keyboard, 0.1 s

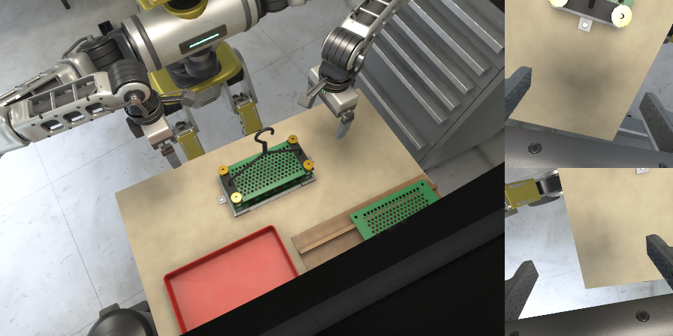R -231 659 381, 0 100 0, 48 0 -88, 110. L 138 679 456, 0 100 0, -48 0 88, 110. Base. Camera 850, -5 90 43, 100 5 0

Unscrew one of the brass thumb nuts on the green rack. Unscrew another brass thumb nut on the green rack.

B 3 0 -1.4
